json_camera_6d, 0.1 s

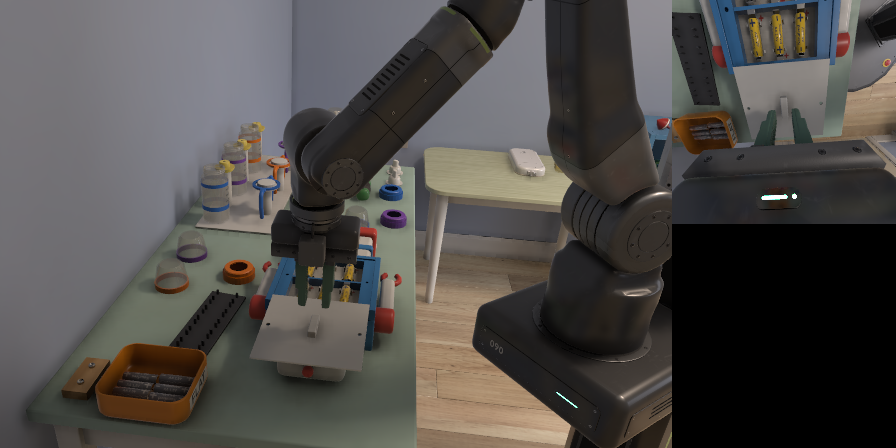R -30 100 810, -4 87 48, 99 9 -8, 22. Base. Camera 585, 4 -89 -45
{"arm": {"position": [-0.030, 0.100, 0.810], "rotation": [0.119, -0.477, 0.871, 0.992, 0.093, -0.085], "gripper": 0.022}, "base": [0.000, 0.000, 0.000]}

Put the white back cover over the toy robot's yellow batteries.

{"arm": {"position": [-0.030, 0.126, 0.821], "rotation": [0.126, -0.477, 0.870, 0.991, 0.094, -0.092], "gripper": 0.022}, "base": [0.000, 0.000, 0.000]}
